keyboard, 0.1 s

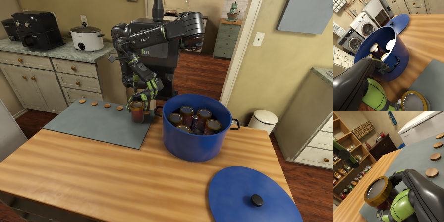R -128 520 692, 5 31 -95, -100 1 -5, 62, tips 17 9 124, 23 86 126, 6 85 125, -10 43 56, -22 42 51. L -86 404 670, 1 100 0, -86 1 51, 82, tips 15 2 124, 24 -96 125, 6 -95 126, -10 -40 66, -22 -40 59. Base. Camera 596, 3 60 80, 100 -5 0

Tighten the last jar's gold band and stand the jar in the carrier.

R> x15 thumb 0 3 -1 index 0 -2 -1 L> a9 f18 w4
